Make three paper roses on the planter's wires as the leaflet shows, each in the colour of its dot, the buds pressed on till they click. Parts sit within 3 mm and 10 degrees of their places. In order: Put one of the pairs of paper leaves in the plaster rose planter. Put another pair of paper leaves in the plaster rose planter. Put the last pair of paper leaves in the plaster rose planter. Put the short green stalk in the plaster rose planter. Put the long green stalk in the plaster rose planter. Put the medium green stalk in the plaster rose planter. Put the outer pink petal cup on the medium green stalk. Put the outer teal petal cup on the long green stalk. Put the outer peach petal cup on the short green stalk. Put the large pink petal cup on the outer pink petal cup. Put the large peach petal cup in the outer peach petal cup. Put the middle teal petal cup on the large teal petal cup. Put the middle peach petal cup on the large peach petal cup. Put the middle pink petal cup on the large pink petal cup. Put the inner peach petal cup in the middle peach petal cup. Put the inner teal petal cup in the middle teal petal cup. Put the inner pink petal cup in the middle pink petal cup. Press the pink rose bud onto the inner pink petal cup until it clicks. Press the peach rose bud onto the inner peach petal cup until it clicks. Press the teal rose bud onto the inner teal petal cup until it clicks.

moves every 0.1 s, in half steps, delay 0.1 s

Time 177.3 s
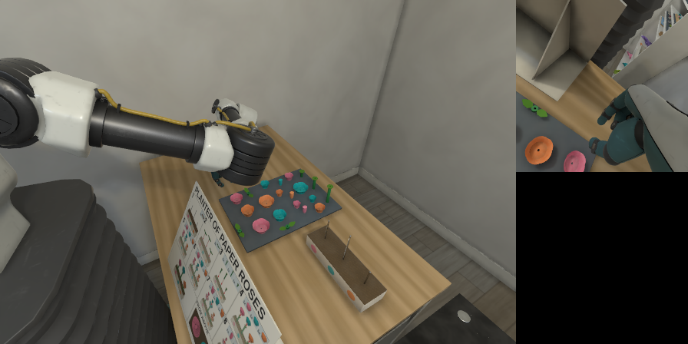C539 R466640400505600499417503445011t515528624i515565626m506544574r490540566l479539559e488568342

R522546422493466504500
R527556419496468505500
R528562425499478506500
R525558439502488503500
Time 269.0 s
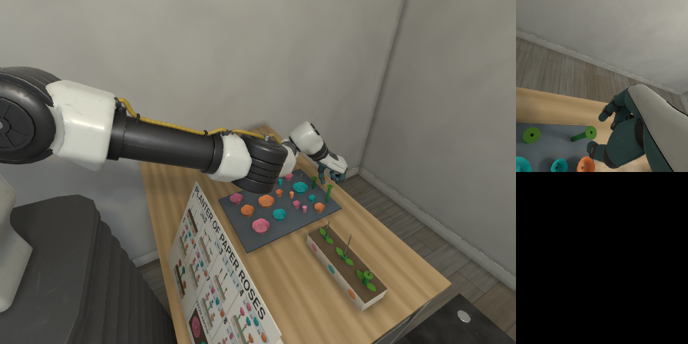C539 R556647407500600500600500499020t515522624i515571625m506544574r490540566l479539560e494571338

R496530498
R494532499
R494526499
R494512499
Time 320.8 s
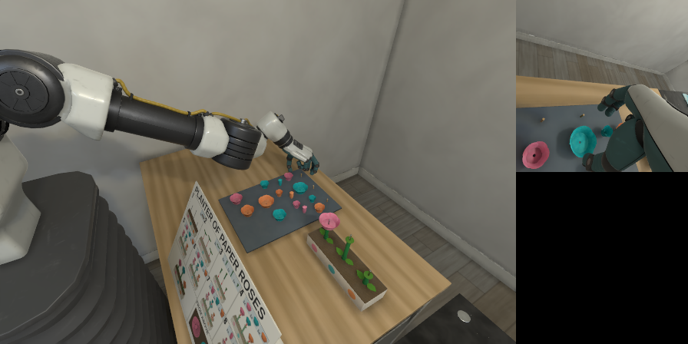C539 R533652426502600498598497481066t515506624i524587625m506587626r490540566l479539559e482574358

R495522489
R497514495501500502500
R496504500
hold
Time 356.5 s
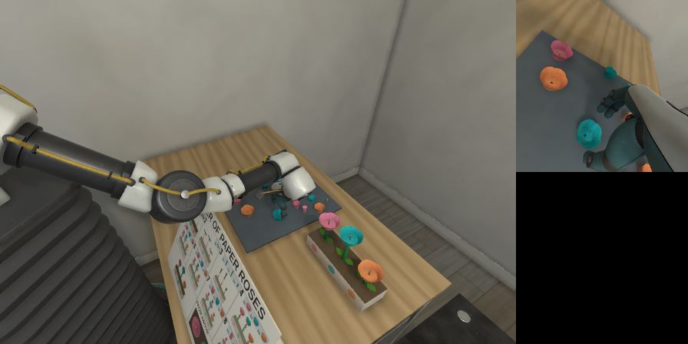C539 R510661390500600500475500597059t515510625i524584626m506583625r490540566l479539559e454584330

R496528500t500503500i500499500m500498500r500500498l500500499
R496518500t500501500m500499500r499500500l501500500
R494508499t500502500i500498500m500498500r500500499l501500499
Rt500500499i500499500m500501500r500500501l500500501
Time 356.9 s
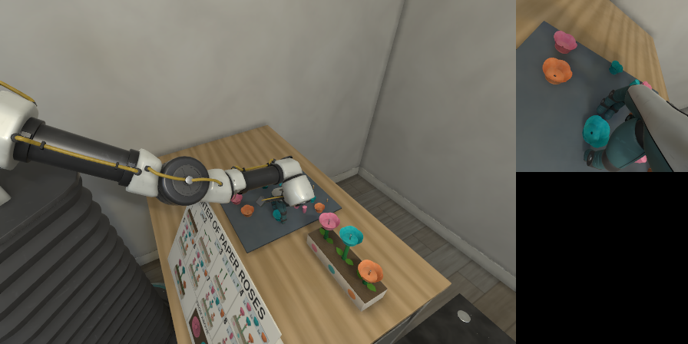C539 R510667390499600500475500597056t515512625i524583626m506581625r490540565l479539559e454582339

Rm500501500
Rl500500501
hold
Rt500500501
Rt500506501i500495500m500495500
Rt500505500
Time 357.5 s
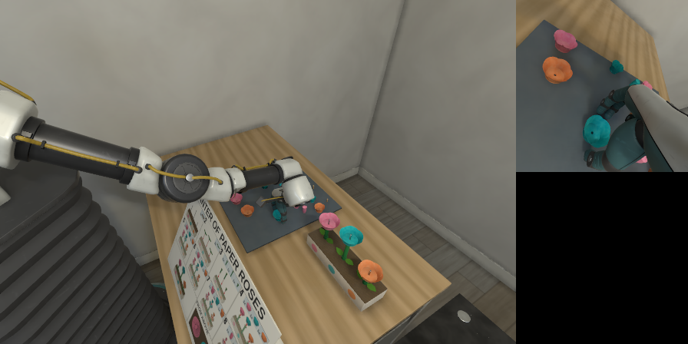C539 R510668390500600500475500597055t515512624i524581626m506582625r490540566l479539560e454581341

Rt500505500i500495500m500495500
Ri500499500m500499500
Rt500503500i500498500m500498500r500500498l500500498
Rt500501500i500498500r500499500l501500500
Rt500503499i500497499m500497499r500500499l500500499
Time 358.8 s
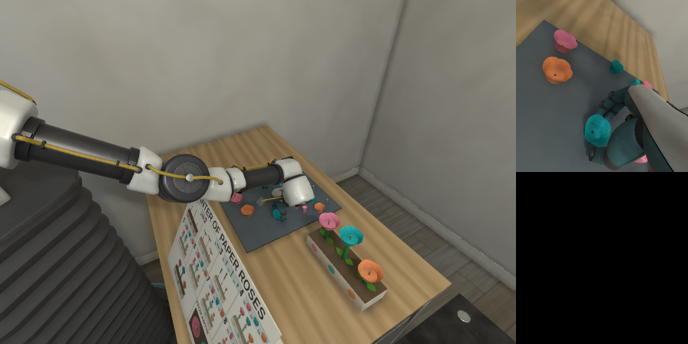C539 R510668390500600500475500597042t515518624i524576625m506575625r490540566l478539559e454581340

R495468496500502500500
R498444489497506502500
R501426483492512505500
R508418471481524512500
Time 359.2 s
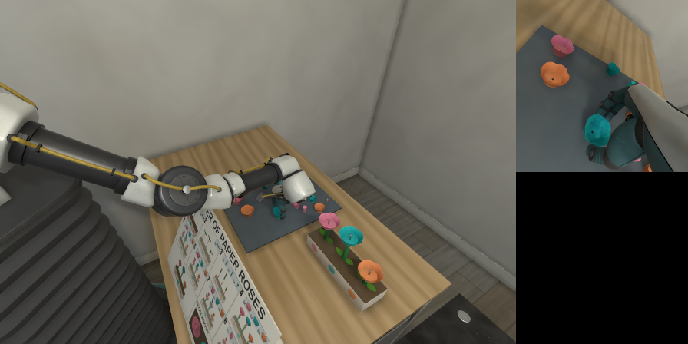C539 R510662389499600499477501597042t515518624i524576625m506575625r490540566l478539559e454584331

R512424459475536516500
R519434455471546518500
R521448454470548516500
R522458456471550514500
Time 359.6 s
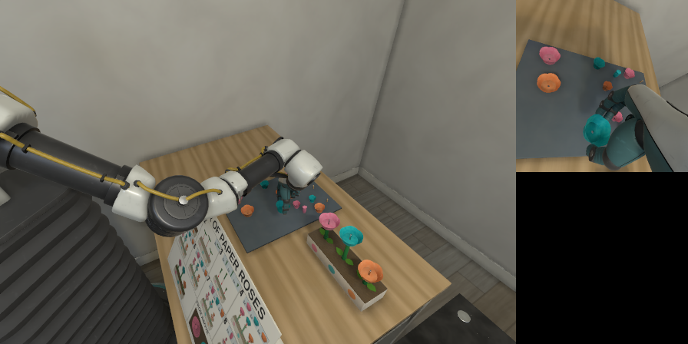C539 R513647381487598484499516599042t515518624i524576625m506575625r490540566l478539559e458580320

R523462457471552511500
R524466459472554508500
R525468461474554504500
R526472462475554502500
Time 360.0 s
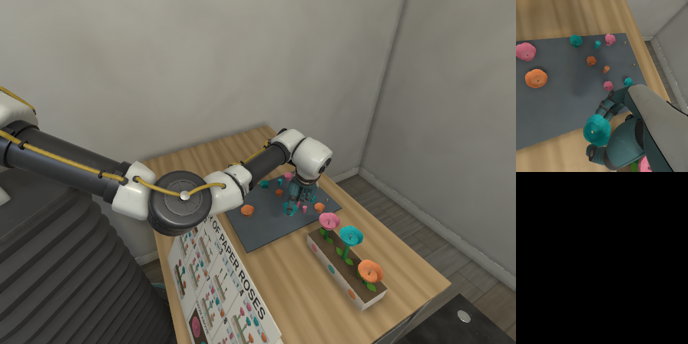C539 R518639372471591472532537587042t515518624i524576625m506575625r490540566l478539559e460576318

R526474462476554499500
R526474467479554497500
R528474466481554493500
R529474467482556490500
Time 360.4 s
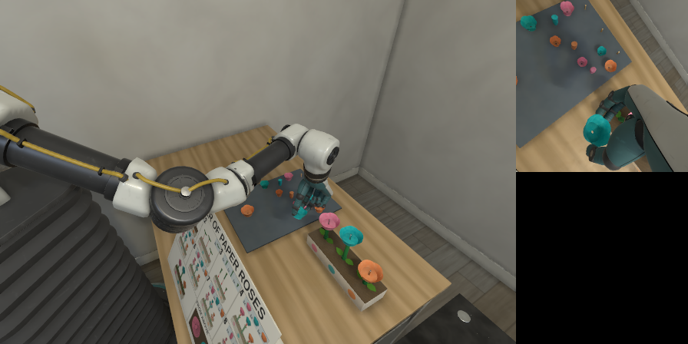C539 R524634364459587471562549561042t515518624i524576625m506575625r490540566l478539559e462574318

R527476468483556487500
R528476470484556486500
R530476469486554485500
R531476471488554481500
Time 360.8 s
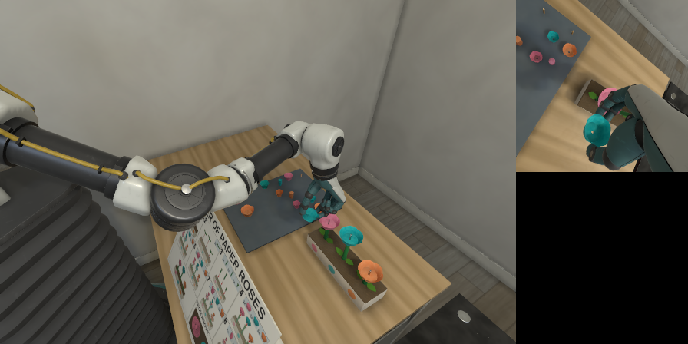C539 R529630358456587477582549529042t515518624i524576625m506575625r490540566l478539559e463572318

R532474472489554479500
R530474472491552478500
R530474472494552475500
R531474471494552471500
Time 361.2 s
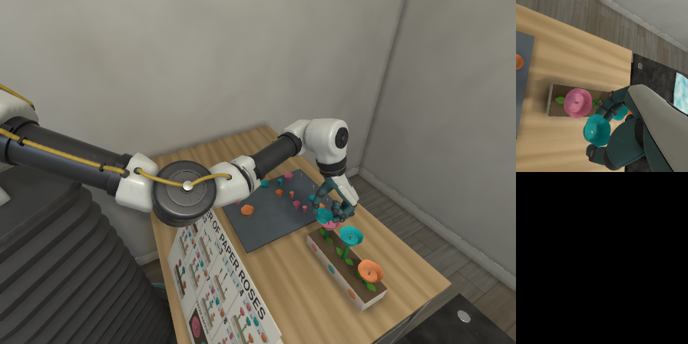C539 R538626352461591488592537487042t515518624i524576625m506575625r490540566l478539559e463572319

R531474474495550470500
R531472474497550469500
R529472475500548469500
R526476477500542469500
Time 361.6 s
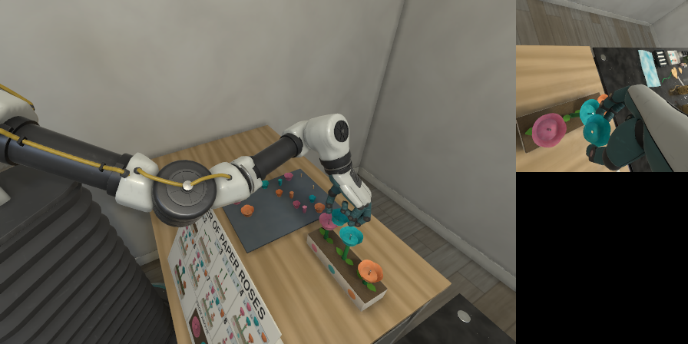C539 R546621347479598496586517452042t515518624i524576625m506575625r490540566l478539559e463571319

R519482481500534474500
R511490488502524480500
R506496491500516486500
R501502494
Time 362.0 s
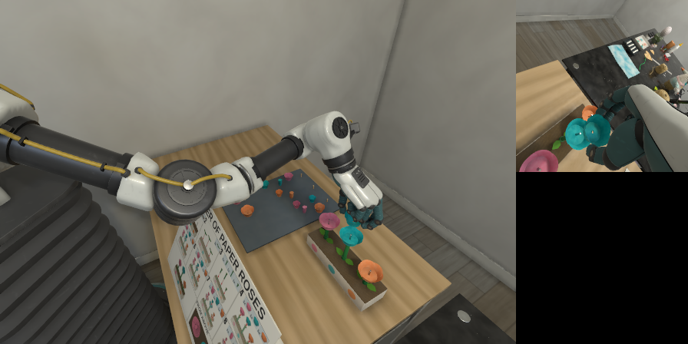C539 R552618343497600500572502431042t515518624i524576625m506575625r490540566l478539559e463572320

R497504499
R496502500500500500500
hold
hold
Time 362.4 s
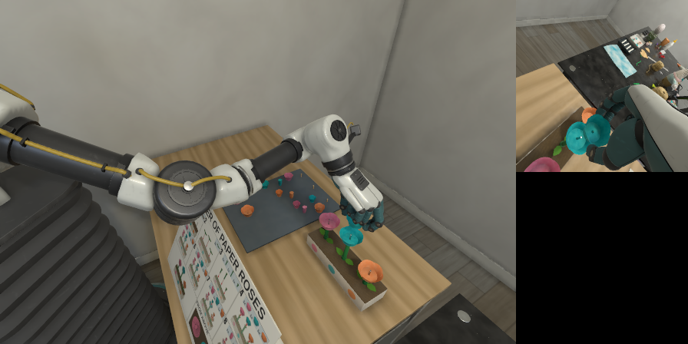C539 R553619342500600500570500429042t515518624i524576625m506575625r490540566l478539559e462573321

hold
hold
hold
R494496499
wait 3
R496506500
R494518502
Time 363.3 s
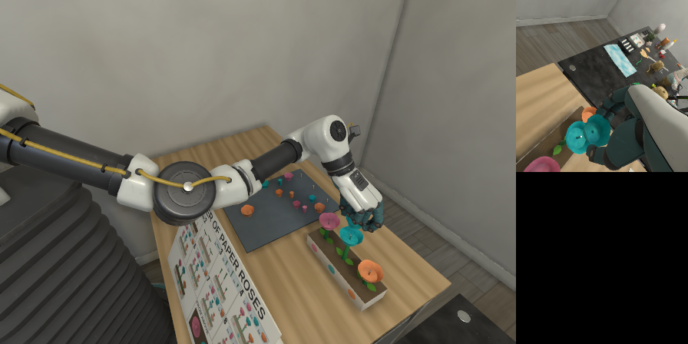C539 R552619342500600500570500429042t515518624i524576625m506575625r490540566l478539559e462573321

R494534502
R494542502
R496534500
R496516498
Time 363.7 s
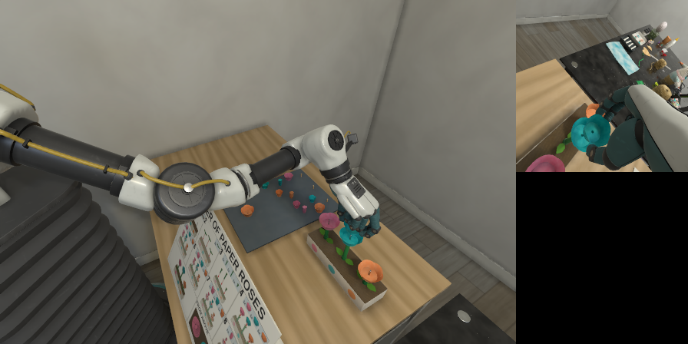C539 R552626343500600500570500429042t515518624i524576625m506575625r490540566l478539559e461576323

R497506495
R497504495
R496504498
R496506500
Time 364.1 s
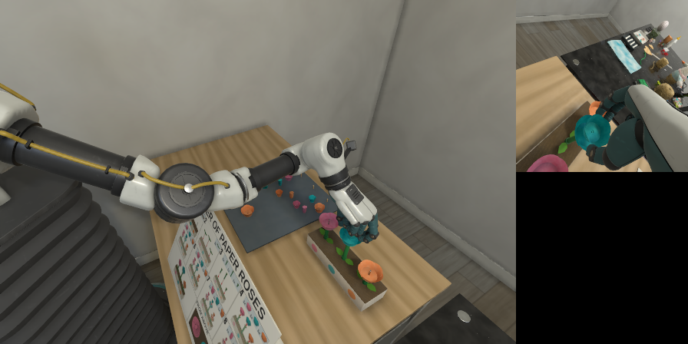C539 R552630342500600500570500429042t515518624i524576625m506575625r490540566l478539559e460577325

R496508500
R496506500
R494502499
hold
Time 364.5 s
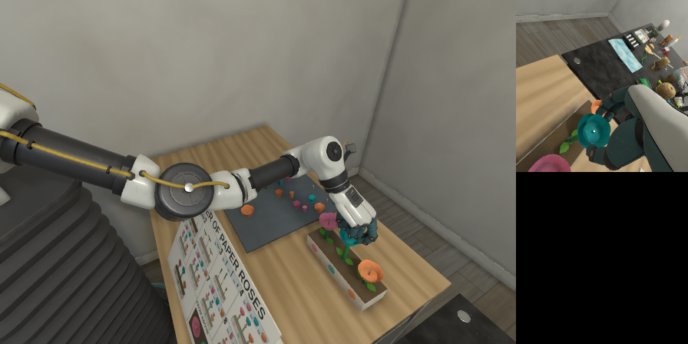C539 R552632342500600500570500429042t515518624i524576625m506575625r490540566l478539559e460577326

hold
hold
Rt500493500i500506500m500507500
hold
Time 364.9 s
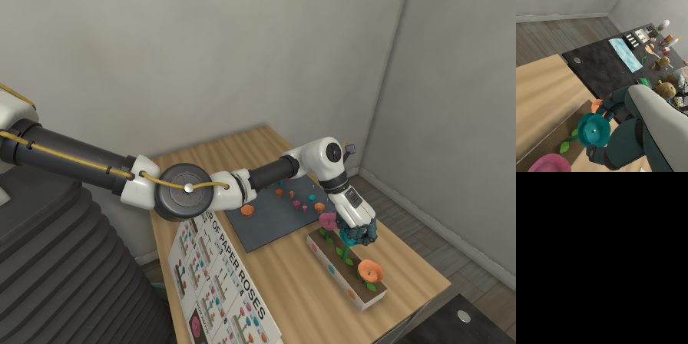C539 R552632342500600500570500429042t515518624i524576625m506575625r490540566l478539559e460577326

Rm500505500
hold
hold
hold
R497490499
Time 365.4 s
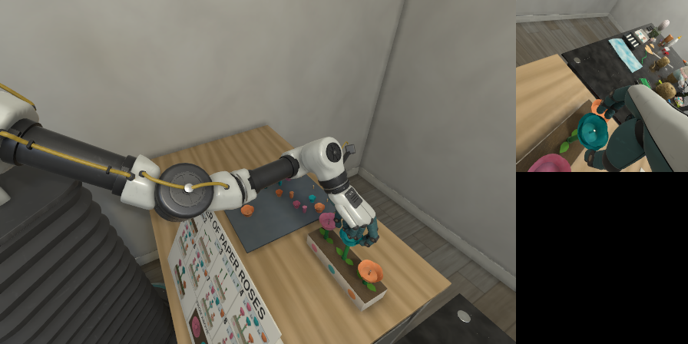C539 R552632342500600500570500429055t514512624i524581625m506582625r490540566l478539559e460577326

R496480500
R489470516498500501500
R478466540497502502500
R463472566495500503500
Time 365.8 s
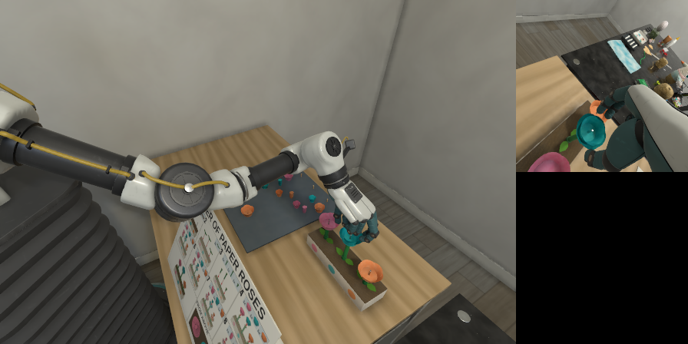C539 R551629344499600499570500429055t514512624i524581625m506582625r490540566l478539559e460577325

R451486588496498505500
R443498597497498507500
R440502597497498507500
R438504593499498506500
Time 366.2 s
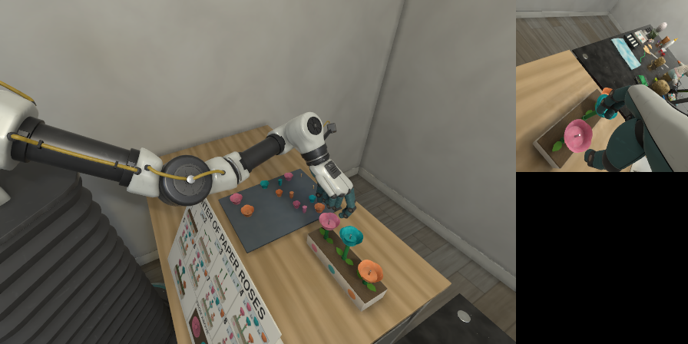C539 R541627362496600496570500429055t514512624i524581625m506582625r490540566l478539559e457580337

R438504589499498506500
R435504591499496506500
R433504589496496505500
R430504587496496505500
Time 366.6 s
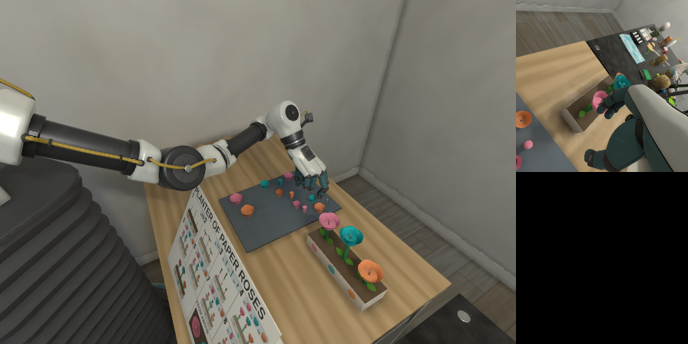C539 R529628382492600495572502431055t514512624i524581625m506582625r490540566l478539559e450582351

R427504586497494507500
R423506580497494507500
R418512576495492503500
R413522564496488500500
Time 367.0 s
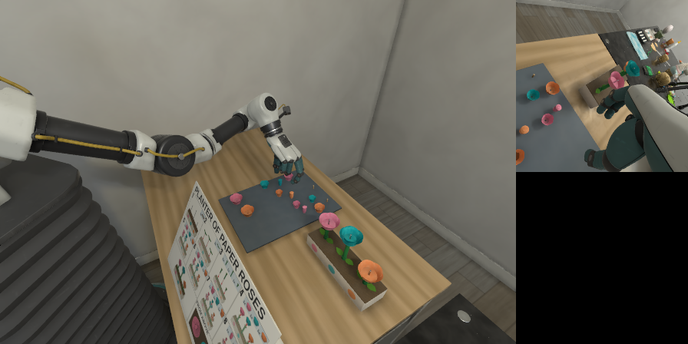C539 R513630400488599491575503434055t514512624i524581625m506582625r490540566l478539559e441583364

R409530555498486497500
R405538541501484494500
R405546529506480494500
R402554517508476495500
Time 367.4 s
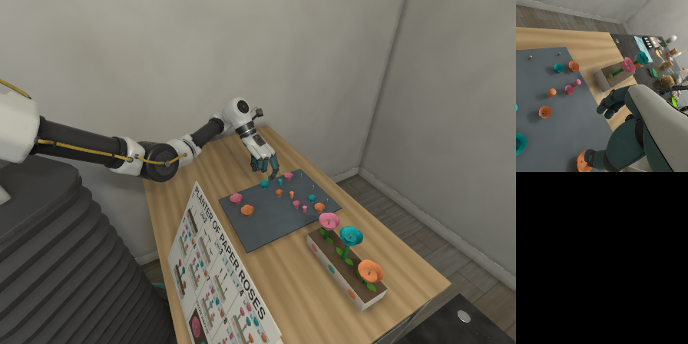C539 R494637411492599489582500442055t514512624i524581625m506582625r490540566l478539559e428590368

R403554507508476495500
R410554500510476494500
R421556498511476495500
R443550496511480495500
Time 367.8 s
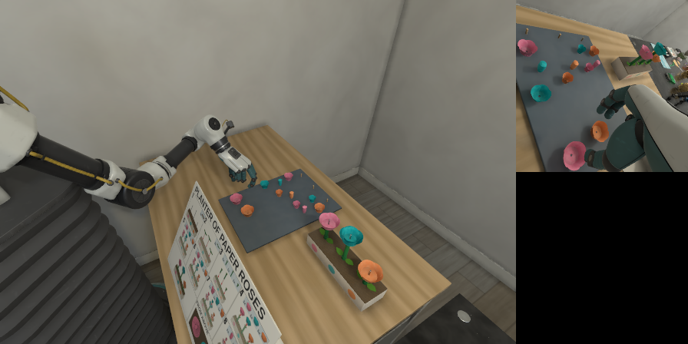C539 R476650413498600495591499457055t514512624i524581625m506582625r490540566l478539559e412603359

R467536497508486497500
R486524497506490498500
R494516499
R497510499
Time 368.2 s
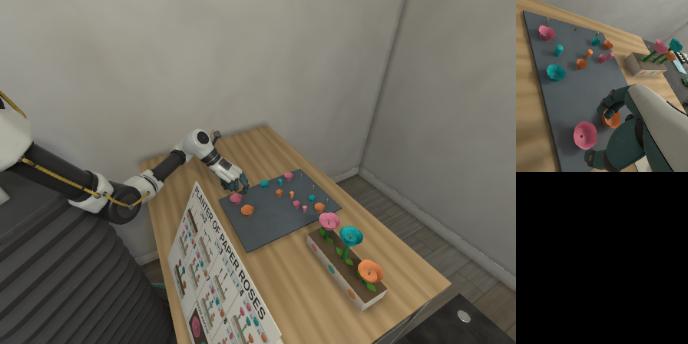C539 R470657412500600500594500467055t514512624i524581625m506582625r490540566l478539559e404608352

R497504499
hold
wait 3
R500496500
hold
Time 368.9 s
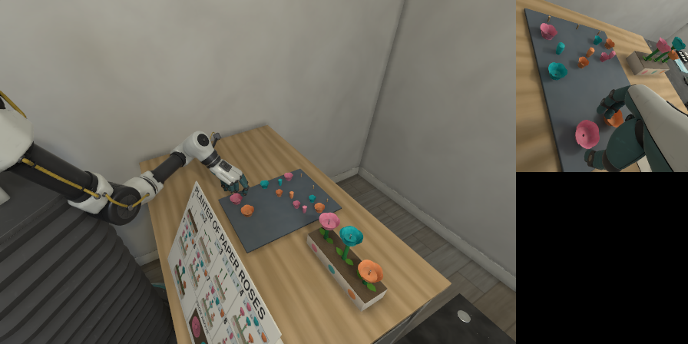C539 R470659412500600500594500467055t514512624i524581625m506582625r490540566l478539559e404608351

R500498500
hold
hold
hold
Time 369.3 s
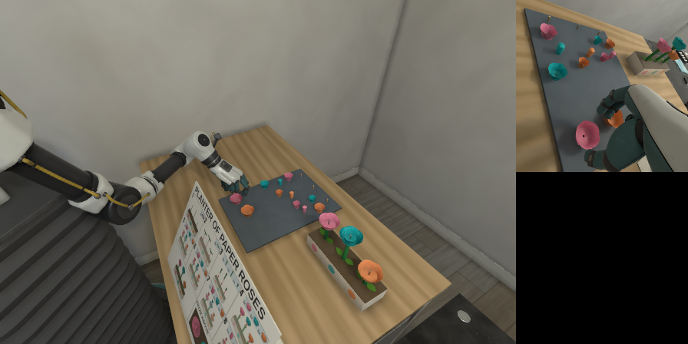C539 R470659412500600500594500467055t514512624i524581625m506582625r490540566l478539559e404608351

R499508498
R498520497
R498530497
R497532499
R497526499
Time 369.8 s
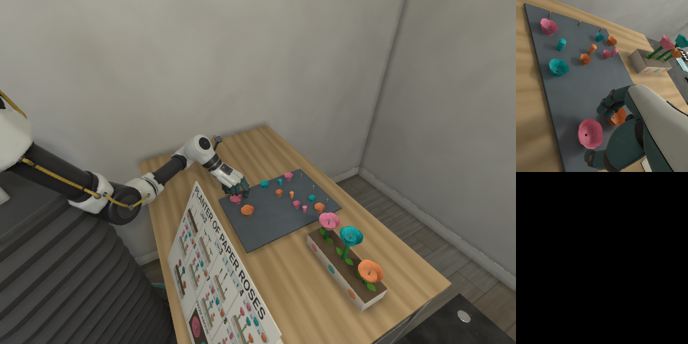C539 R470663412500600500594500466055t514512624i524581625m506582625r490540566l478539559e404608351

R497514499
hold
R498498501
hold
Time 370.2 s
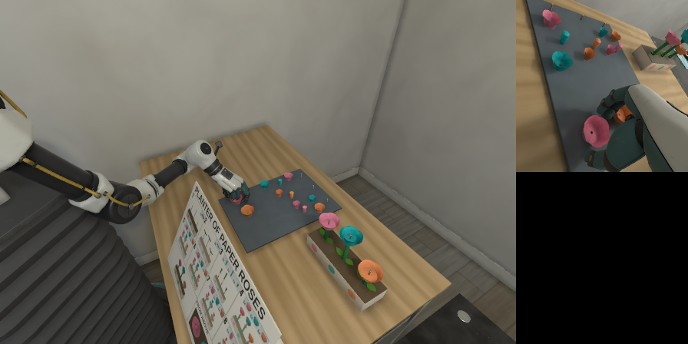C539 R470667412500600500594500466055t514512624i524581625m506582625r490540566l478539559e404608352

hold
Rt501506500i500495500m500495500
hold
Rt500506500i500495500m500495500
Rt500502500i500499500m500499500
Rt500503499i500499500m500499500r500500498l500500498
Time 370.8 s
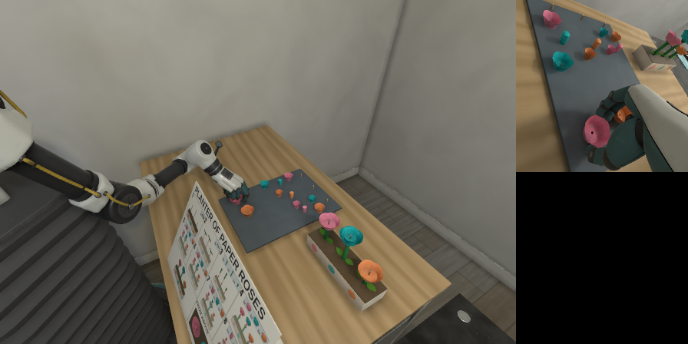C539 R470667412500600500594500466044t515518625i524576625m506577625r490540566l478539559e404607352

Rt500502500m500499500r499500500l501500500
Rt500502500i500498500m500498500r500500499l501500499
Rt500502500r500501498l500500498
Rt500503500m500498500
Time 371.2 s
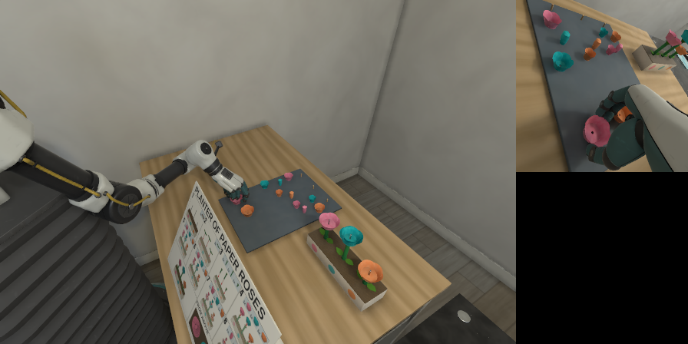C539 R470667412500600500594500466042t515519624i524575625m506576625r490540564l479539558e404607352

Rr500501498l500501498
Ri500498500
R499496498r500500499
R499486498498502501500t500501500
R503472501i499500500r500499501l500499501
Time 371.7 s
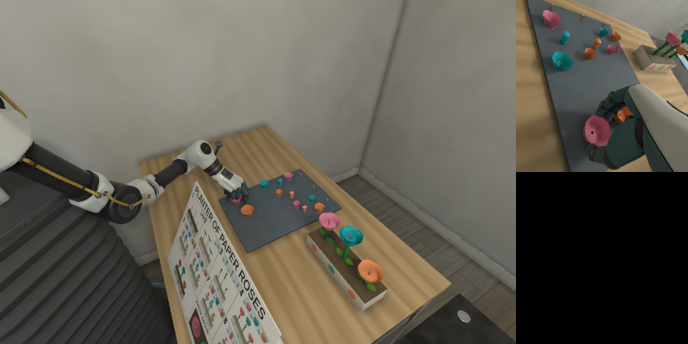C539 R470667412500600500594500466041t515519625i524575625m506575625r490541562l479540556e404607352

R518454505495508503500
R536440505490514504500
R559428508489518505500t500501500r500500501l501500501
R574424505490518506500i501499500
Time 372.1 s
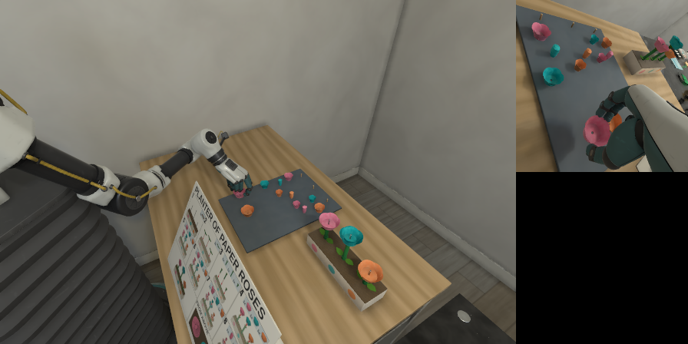C539 R475657413498600496592500460042t515519625i523575625m506575625r490540563l478539557e408605356

R582420503491518508500r500500501
R581424496494516509500m501500500l500500501
R582424488495514508500r500500501
R583426478497512507500
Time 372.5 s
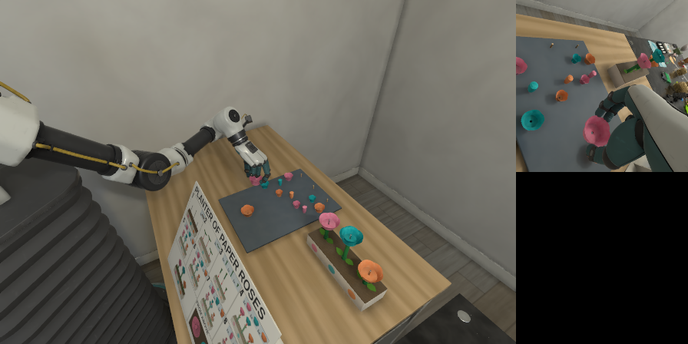C539 R493642413491599491586503449042t515519625i524575625m507575625r490540564l479539558e423594366

R582434465502510506500m499500500
R581444451503508505500
R579452438506506501500
R575460431508502497500i499500500m500499500
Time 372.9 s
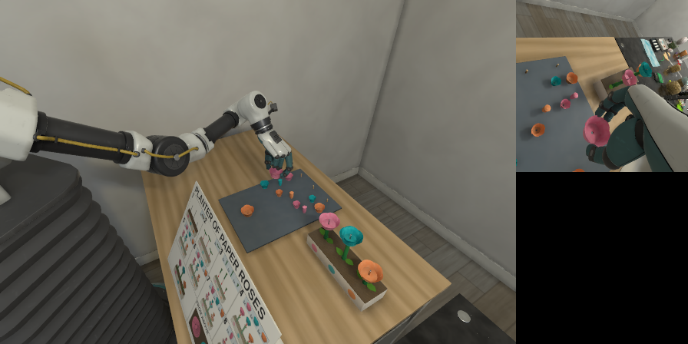C539 R510630405486599492582508443042t515519625i524575625m506575625r490540565l479539558e437585367

R570468420507500493500
R565474416506498491500
R562478411504496491500
R559478410504496491500
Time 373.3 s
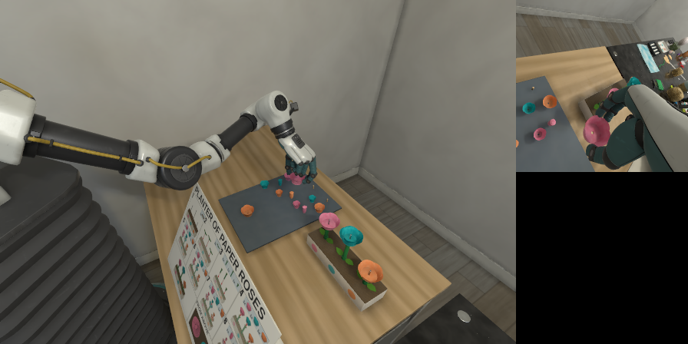C539 R526624389490599497582507443042t515519625i523575625m506575625r490540565l479539558e447584353

R556480408502494489500
R552482410501494490500
R548490415500494493500
R541496427501494494500
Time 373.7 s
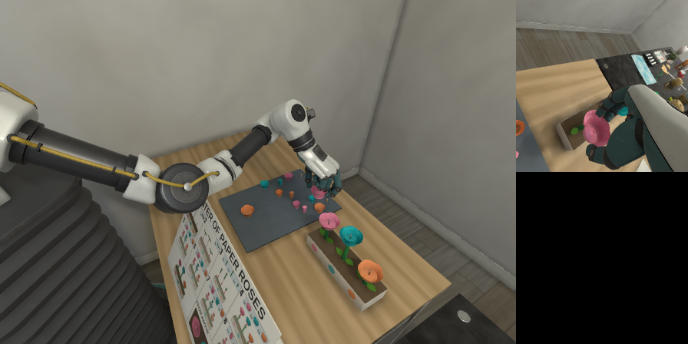C539 R538621370497600498585502447042t515519625i523575625m506575625r490540565l479539558e455583334

R525508449503494493500
R511516469
R501516487501498497500
R498510497502498499500
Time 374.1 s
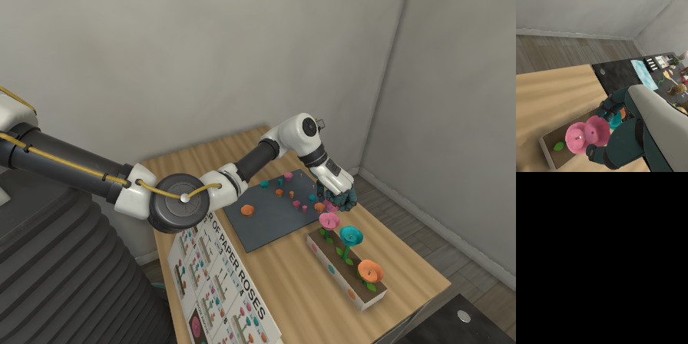C539 R544624360500600500586500450042t515519625i523575625m506575625r490540565l479539558e458580322

R497504499
R497498499500500500500
R497496499
hold
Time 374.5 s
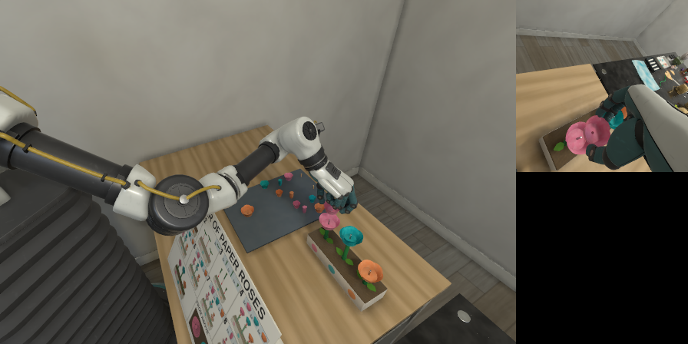C539 R544625360500600500587500450042t515519625i523575625m506575625r490540565l479539558e457580321

R497498499
R497508502
R495520503
R495532503
R495540503
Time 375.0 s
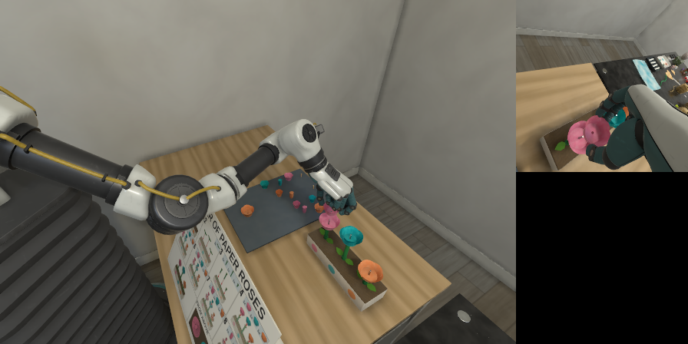C539 R543628360500600500587500450042t515519625i523575625m506575625r490540565l479539558e457581322

R497530499
R496516498
R500504496
R498504497
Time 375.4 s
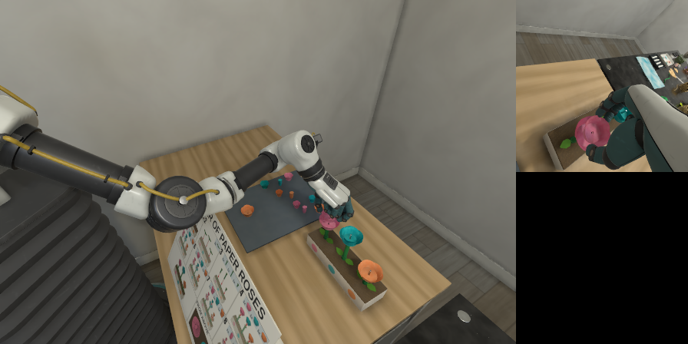C539 R543635361500600500587500450042t515519625i523575625m506575625r490540565l479539558e455584325

R498506497
R497510499
R496510500
R496508500
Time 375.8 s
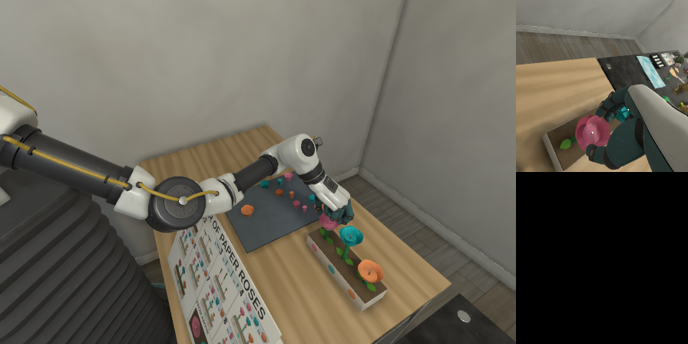C539 R544637360500600500587500450042t515519625i523575625m506575625r490540565l479539558e454584325

hold
hold
hold
hold
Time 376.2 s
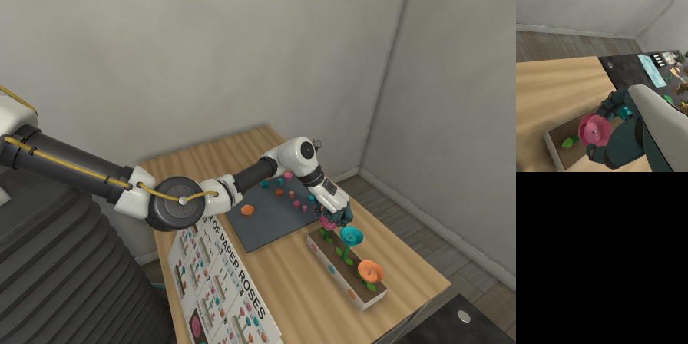C539 R543639360500600500587500450041t515519625i523575625m506575625r490540565l479539558e454585326

hold
Ri500499500m500499500
Rt500499500i500501500m500501500
Rt500495500i500504500m500504500r500500501l500500501
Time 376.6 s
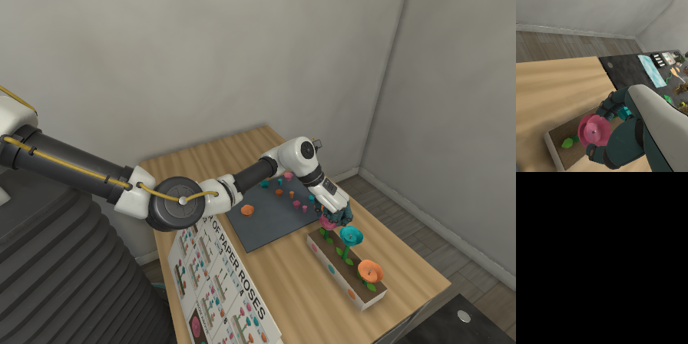C539 R543638360500600500587500450041t515519625i523575625m506575625r490540565l479539558e454585326

Rt500493500i500507500m500507500
hold
hold
hold
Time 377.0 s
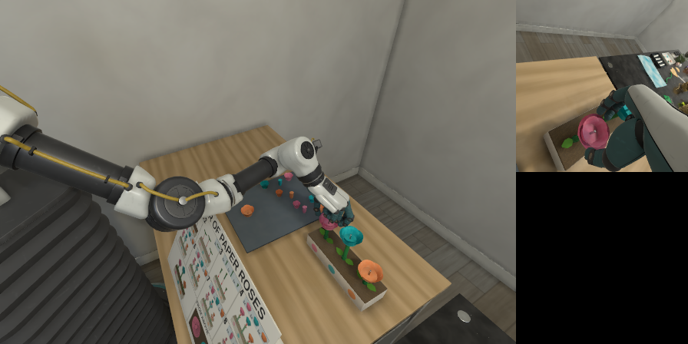C539 R543638360500600500587500450053t515513625i523581625m506581625r490540566l478539559e454585326

hold
R497494499
R497486499
R495476503500504500500
R490468514498514501500
